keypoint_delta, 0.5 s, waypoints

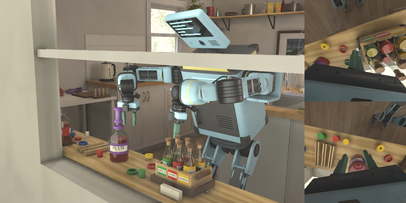R -123 421 1689, 5 99 9, 93 -1 -36, 48. L 113 425 1454, -10 99 -2, 24 0 -97, 0. Base. Camera 599, 0 18 98, 100 0 0

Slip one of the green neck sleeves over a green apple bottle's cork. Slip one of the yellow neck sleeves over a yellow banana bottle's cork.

R459537540500500501500500502 L499504501500500501500500501 B500500500
